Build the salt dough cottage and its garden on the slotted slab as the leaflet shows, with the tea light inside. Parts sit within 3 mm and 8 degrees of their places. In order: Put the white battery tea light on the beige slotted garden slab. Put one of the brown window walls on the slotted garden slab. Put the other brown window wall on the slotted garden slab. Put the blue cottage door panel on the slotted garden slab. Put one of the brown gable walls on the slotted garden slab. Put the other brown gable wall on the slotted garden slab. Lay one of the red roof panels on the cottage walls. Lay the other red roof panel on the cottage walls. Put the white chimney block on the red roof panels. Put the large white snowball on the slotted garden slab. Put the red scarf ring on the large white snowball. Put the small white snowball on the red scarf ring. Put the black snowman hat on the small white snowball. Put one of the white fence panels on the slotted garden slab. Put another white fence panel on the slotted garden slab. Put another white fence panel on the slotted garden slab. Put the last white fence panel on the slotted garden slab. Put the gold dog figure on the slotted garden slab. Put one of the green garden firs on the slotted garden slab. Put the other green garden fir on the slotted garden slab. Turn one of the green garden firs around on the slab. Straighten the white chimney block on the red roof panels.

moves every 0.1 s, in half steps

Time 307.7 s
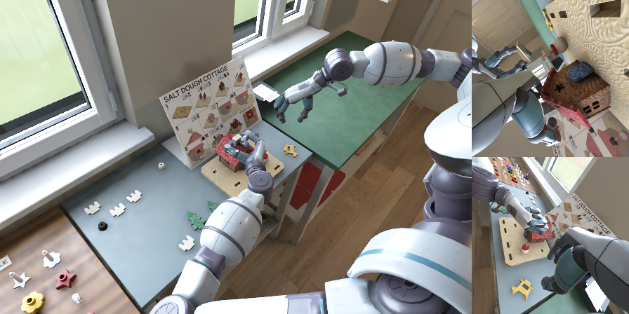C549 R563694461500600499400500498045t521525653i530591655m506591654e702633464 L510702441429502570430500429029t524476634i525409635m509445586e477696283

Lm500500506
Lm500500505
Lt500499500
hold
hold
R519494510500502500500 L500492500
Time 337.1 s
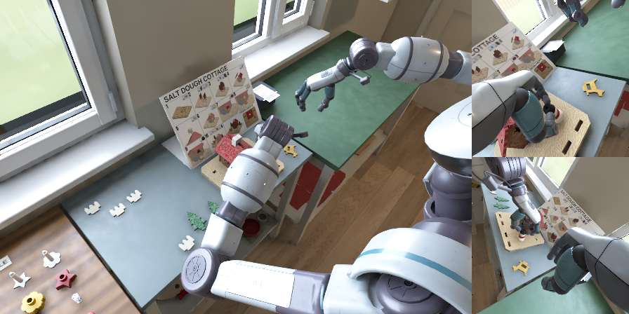C549 R582687471500600500400500507045t521525653i530591655m506591654e721633453 L540718440507600501527499404011t524465633i526422635m509444579e493706318

L500508500
hold
hold
hold
Lt500497499i500503498
Lt500499500i500501500
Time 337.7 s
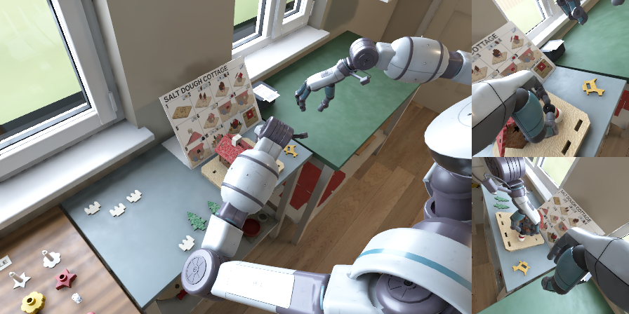C549 R582687471500600500400500507045t521525653i530591655m506591654e721633453 L540719440507600501527500404011t524465633i526422635m509444579e493707317

Lt500501500i500499500
hold
Lt500502500i500498500
L498500501t500502500i500498500
Lt500505500i499494500m500501505
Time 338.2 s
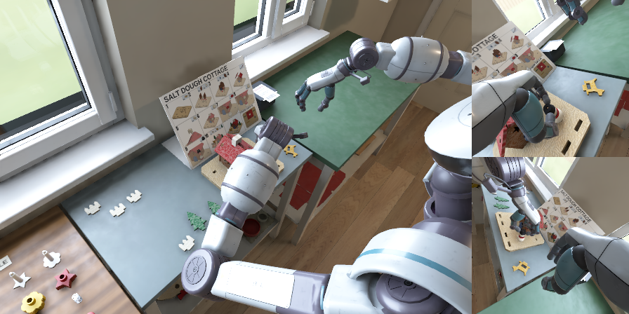C549 R582687471500600500400500507045t521525653i530591655m506591654e721633453 L540719440507600501527500404014t524467633i526420636m509444579e493707317

L500498500t500505500i499493500m500500507
L500488500t500503500m500500507
L499474498m500500508
L491456489500504500500m500500506
L482442476500508503500m500501506e469468492
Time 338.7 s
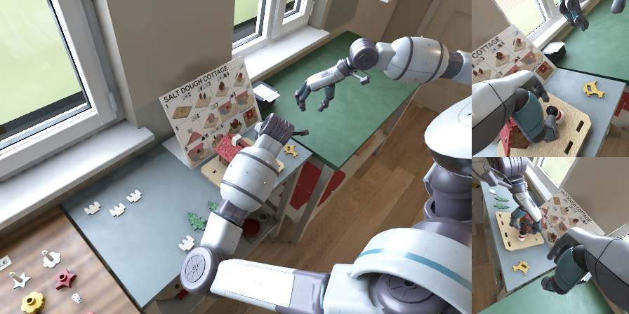C549 R582687471500600500400500507045t521525653i530591655m506591654e721633453 L540714440507600502526500403021t524471633i525413636m509445590e492705318

L466436453500514503500e456460466
L455438434500520503500
L444454421500522503500
L442470418501524504500
L439490418500524506500
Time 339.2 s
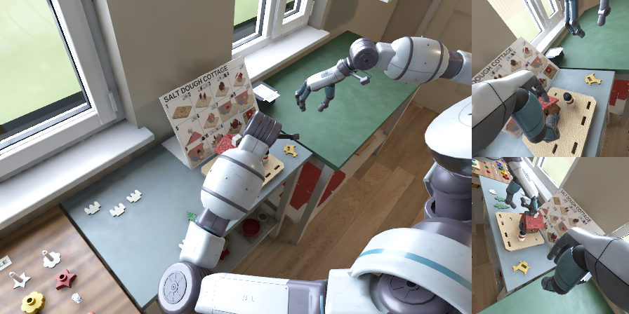C549 R582687470500600500400500507045t521525653i530591655m506591654e721632453 L528701423503600502509501400021t524471633i525413636m509446593e481696303

L438504417500524506500
L438520414498526504500
L435528414501526504500
L435532414501526504500
L435534414500524506500
